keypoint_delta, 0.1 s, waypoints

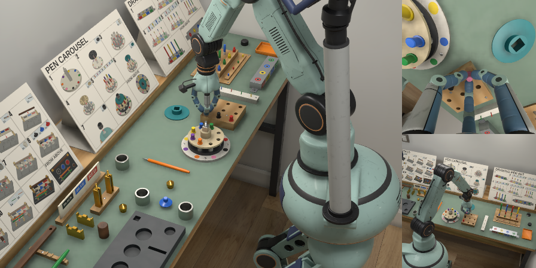R 17 1140 1604, 0 100 0, -6 0 100, 10, tips 0 -12 147, 12 7 146, -12 7 147. Base. Camera 1187, 0 61 79, 100 0 0

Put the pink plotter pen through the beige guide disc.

R500500500499500510501500490t500504500i497498500m504498500 B500500500
